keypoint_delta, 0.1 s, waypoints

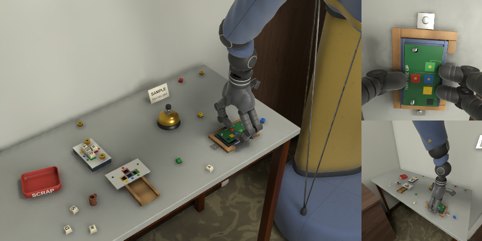R 163 897 1029, 0 100 -1, 61 0 -79, 41, tips 0 -32 159, 15 32 160, -15 32 160. Camera 919, 0 64 77, 100 0 0

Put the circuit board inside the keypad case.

R499502498510499492492500515t500503499i500498500m500497499
